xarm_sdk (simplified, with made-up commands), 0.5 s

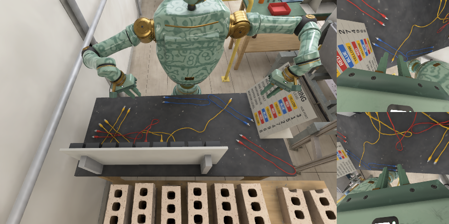R 369 -287 313, -1 35 -94, 6 -94 -35, 26. L 365 364 279, 8 -38 -92, -38 -87 33, 26. Base. Camera 860 -71 969, -51 -7 -86, -1 100 -7
right.set_servo_cartesian([368.5, -287.1, 312.7, -159.6, -0.6, 3.2])
right.set_gripper_position(198)
left.set_servo_cartesian([365.2, 364.3, 279.0, 160.5, -12.2, -19.2])
left.set_gripper_position(198)
base.move(0.0, 0.0, 0.0)

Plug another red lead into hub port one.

right.set_servo_cartesian([368.7, -287.1, 313.5, -159.6, -0.6, 3.3])
left.set_servo_cartesian([386.8, 320.3, 255.8, 164.3, -20.2, -44.9])
base.move(0.1, 0.0, 0.0)
